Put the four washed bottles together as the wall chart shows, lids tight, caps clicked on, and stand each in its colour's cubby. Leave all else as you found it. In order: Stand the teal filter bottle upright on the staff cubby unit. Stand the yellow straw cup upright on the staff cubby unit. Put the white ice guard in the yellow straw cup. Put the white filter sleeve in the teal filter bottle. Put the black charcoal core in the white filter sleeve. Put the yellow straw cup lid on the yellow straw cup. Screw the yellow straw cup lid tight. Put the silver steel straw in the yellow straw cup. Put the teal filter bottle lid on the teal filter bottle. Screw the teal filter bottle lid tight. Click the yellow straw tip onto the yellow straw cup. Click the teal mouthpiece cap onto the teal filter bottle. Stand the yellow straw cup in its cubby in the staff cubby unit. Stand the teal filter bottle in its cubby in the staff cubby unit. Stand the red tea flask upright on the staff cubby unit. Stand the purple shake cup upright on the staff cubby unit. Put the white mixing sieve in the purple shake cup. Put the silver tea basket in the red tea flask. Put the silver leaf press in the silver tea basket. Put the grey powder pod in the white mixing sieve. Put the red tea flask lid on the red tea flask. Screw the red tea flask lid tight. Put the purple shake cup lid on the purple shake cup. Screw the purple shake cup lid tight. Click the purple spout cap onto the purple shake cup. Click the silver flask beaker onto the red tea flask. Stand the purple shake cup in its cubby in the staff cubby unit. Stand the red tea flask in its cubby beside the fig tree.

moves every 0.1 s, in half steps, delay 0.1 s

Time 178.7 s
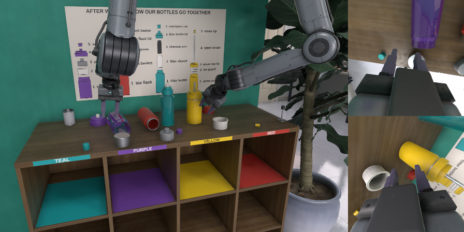C519 R542593544477577560440441553028e614516454 L428591500483597516592510538042e468516410

R610514506448562515500e490494475 L423552425514422494500
R609516505451558511500e475500478 L432556431512430493500
R607518503456554510500e453506481 L445552445509442496500
R608522499460554508500e435512488 L470532467504466499500
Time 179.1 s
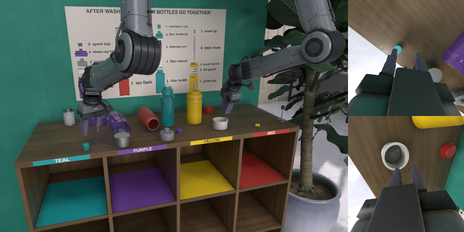C519 R567596545490593535478464591027e609516448 L413603485479597515559501581042e478517412

R611524498462554504500e422516505 L492510492
R615526499465552501500e422520528 L500502500500500500500
R613528498467550499500 L501500502
R597526496472544496500
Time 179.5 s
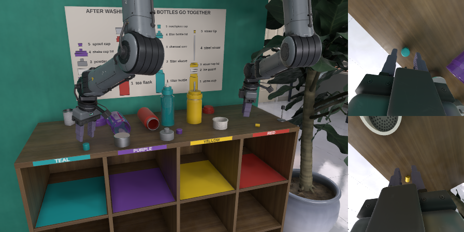C519 R592602544497599510518490598027e592520453 L411604484478597515555500583042e479517413

R577520499478534496500
R543512502488520497500
R512504501
hold
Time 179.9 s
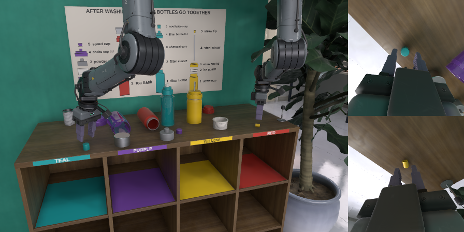C519 R602605544500600500534500594027e591521459 L412604484478597515556500583042e479517413

hold
R503518503500498500500
R504538501
R502540501
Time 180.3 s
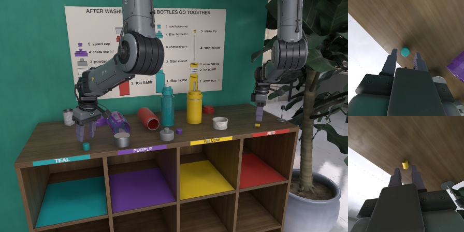C519 R602609544500600500533500594027e592522460 L412604484478597515556500583042e479517413

R500534500
R499526502
R500516500501498498473
R500508500
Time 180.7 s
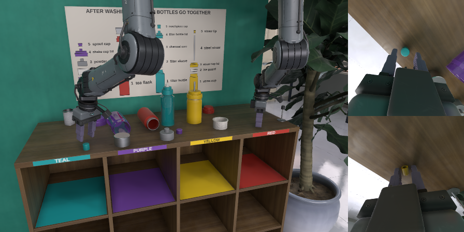C519 R602615544500600500532500595027e594522463 L412604484478597515556500583042e479517413

R501502498500500500500
hold
hold
hold
R498496501500498500500
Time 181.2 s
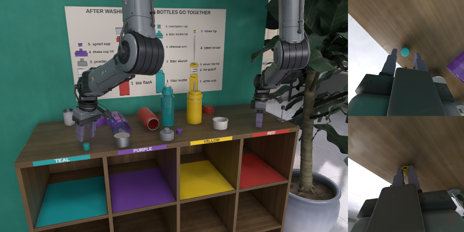C519 R603615544500600500532500595015e594522462 L412604484478597515556500583042e479517413

R488470505508490500500
R476442510519476497500
R452436516535456495500e537478434
R427440523548440493500e571468433
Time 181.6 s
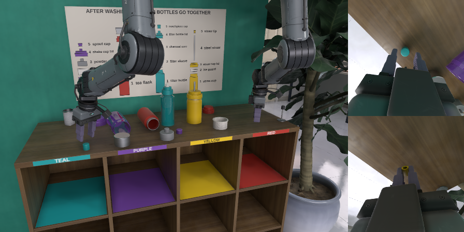C519 R597605546501599515514485598015e598519453 L412604484478597515556500583042e479517413

R407440522555434490500e594462447
R398440517556432486500e590466469
R392436514556432485500e570474486
R391432511555434480500e548482499
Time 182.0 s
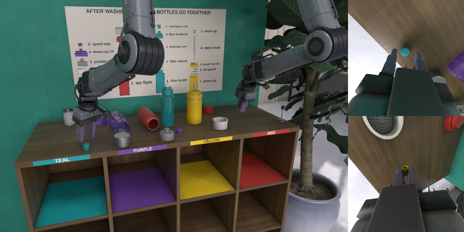C519 R575592550492585552464449578015e616512446 L412604484478597515556500583042e479518413

R393430512558434479500e533488507
R397430511558436477500
R402428510561438474500
R407428514564440472500
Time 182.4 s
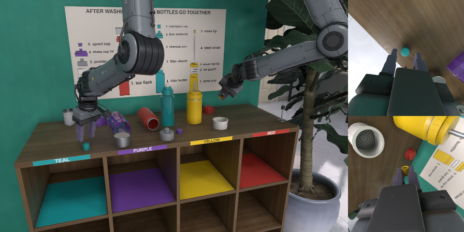C519 R552576552473559577427436523015e622511449 L412604484478597515556500583042e479517413

R414432518564444472500
R422438520566448471500
R429446524571454468500
R435456532572460466500
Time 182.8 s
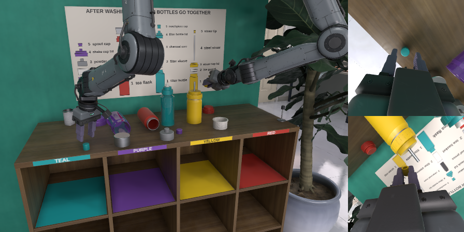C519 R534562557451525583416460463015e626513461 L412604484478597515556500583042e479517413

R443472540570470465500
R453486541565478468500
R472496525538488482500
R492500508512496495500
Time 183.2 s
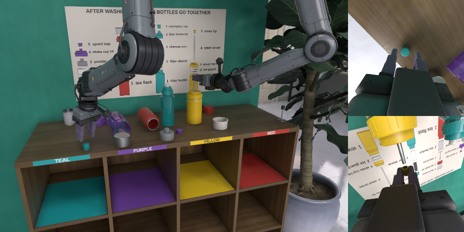C519 R524558564439500580420500439015e621517474 L411604484478597515556500583042e479517413

hold
hold
R500506500
R500514500
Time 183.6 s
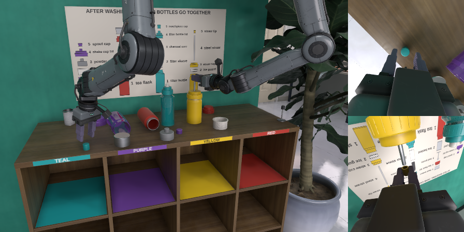C519 R524559564439500579421500439015e621517474 L412604484478597515556500583042e479517413

R500516500
R500516500
R500518500498500499500
R500520500
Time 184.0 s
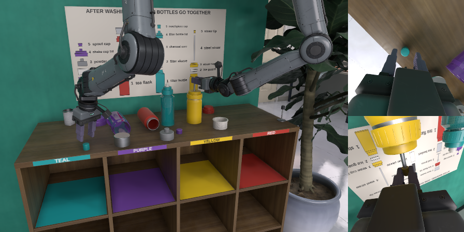C519 R524562564439500579421500439015e619518474 L412604484478597515556500583042e479517413

R501522498
R501520498497500497500
R501520496
R501518498
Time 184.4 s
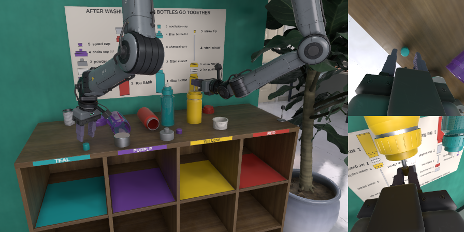C519 R524564564439500579421500439015e618518475 L412604484478597515556500583042e479517413

hold
hold
hold
L498518499
L498536499
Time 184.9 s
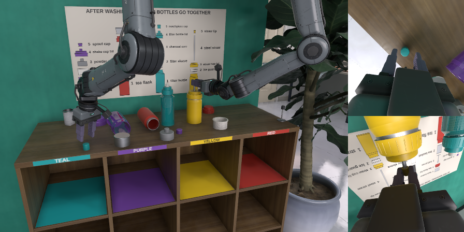C519 R524564565439499579421500439015e618519475 L412604484478597515556500583042e478518413

R501510496497500497500 L498536499
R501508496 L499532498
R501504496498500499500 L499524498
R501500498500500500512 L500514500500500500460
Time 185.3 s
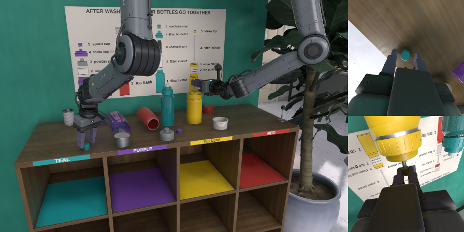C519 R524564565439500579421500439015e618519475 L411612484478597515556500583042e476519415

R501500498 L500506500500500500460
L502502501500500500460
hold
L501500498500500500472
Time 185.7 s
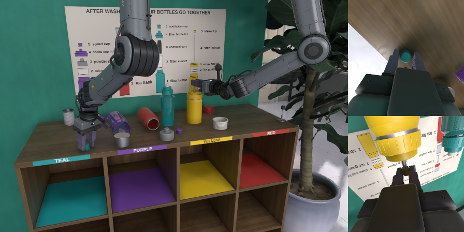C519 R524564564439500579421500439027e618518475 L411614484478597514556500583024e476519415

hold
R501498498 L501494502
R510494486 L510464509498504499500
R520494472e520490472 L522432519499510498500
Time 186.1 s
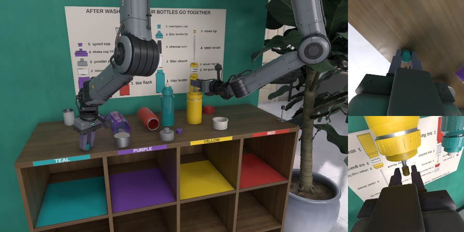C519 R525563563439500579421500439027e619518474 L412610485479597514557500582024e477518414

R531506455497506497500e518488457 L541420532499516498500
R536528446493514496540 L556418547498522499500
R525568455491518495540 L564418555496526499500
R510604472490518493540 L564420559497528497500
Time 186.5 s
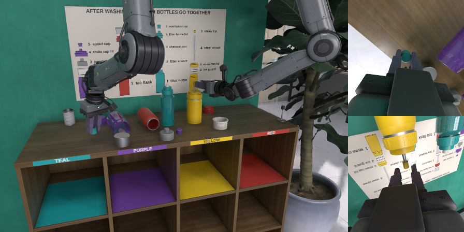C519 R531568554445504583417500445027e619517464 L422594492481597516567501574024e479516410

R497608489488514492540 L566424562499530498500
R494596498488510492540e435520517 L571428565499530498500
R497556503493506496540e464512519 L575432567499532498500
R499516504498502499536 L577436567501532498500
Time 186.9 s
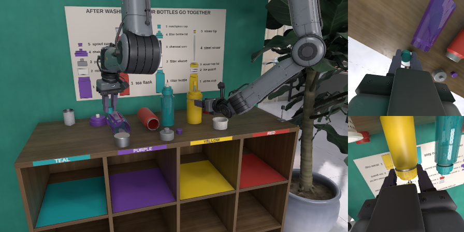C519 R531590551453514587412500453065e606521465 L437577506487597518582501557024e476518413

R502502501498500499500 L581442568501532498500
R501502498 L580448570499534498500
L583452575501536498500
L587460576502536499500
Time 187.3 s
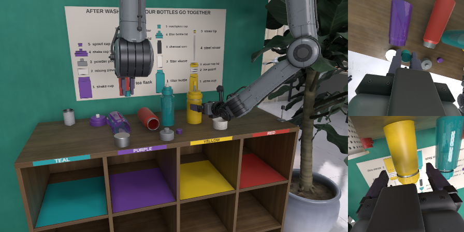C519 R531590551454514587412500453094e606521465 L454565522493598520594500534024e473521424

L585468574502536499500
L587474576502536499500
L591486577502536501500
L591494577504538501500
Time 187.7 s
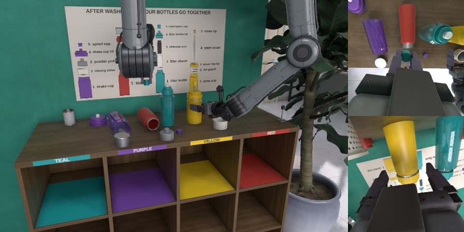C519 R531590551454514587412500453094e606521465 L474558539499597523600499507024e473524440

L582504571504536499500
L572510562504530499500
L542508535502516499500
L514502510
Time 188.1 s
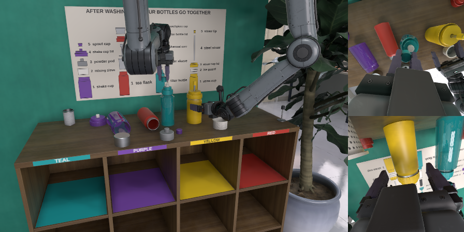C519 R531590552454514587412500453094e606521465 L491559553504597525598500483024e474523453

hold
hold
hold
hold
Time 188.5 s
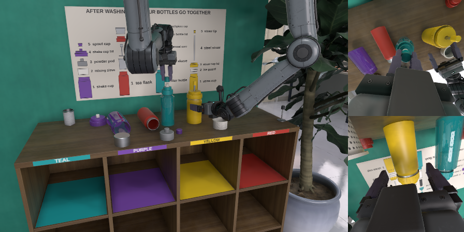C519 R531590551454514587412500453094e606521465 L491559554505597525598500482024e475523453

L498502499
hold
L498500499
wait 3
L502506501
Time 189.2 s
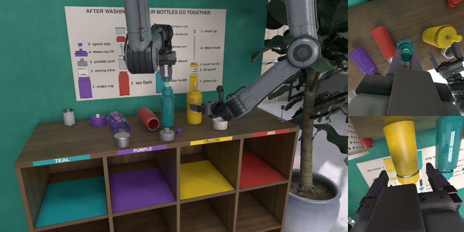C519 R531590551454514587412500453094e606521465 L491559553505597525598500482024e475523452

L504512501
L502516501
L502516501
L500518500
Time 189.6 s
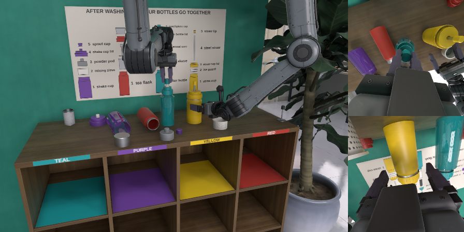C519 R531590551454514587412500453094e606521465 L492562554505597525598500482024e473523452

L500518500
L500518500
L500516500
L499514498
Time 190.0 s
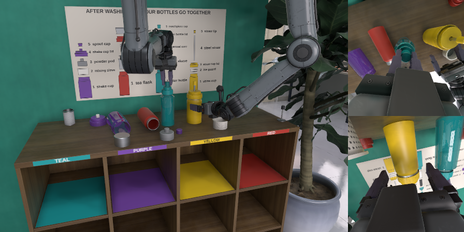C519 R531590552454514587412500453094e606521465 L491565554505596526598500482024e472523452

hold
L501506498
L501498498499502502500
L501494498
L500490500500500500500
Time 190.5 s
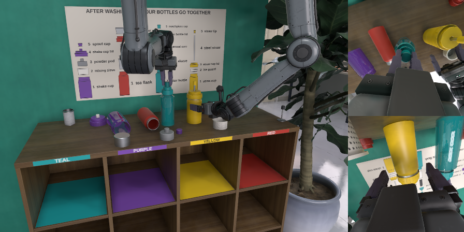C519 R531591551454514587412500453094e606521465 L491565554504597526598501482024e472523452

hold
L500496500
hold
hold
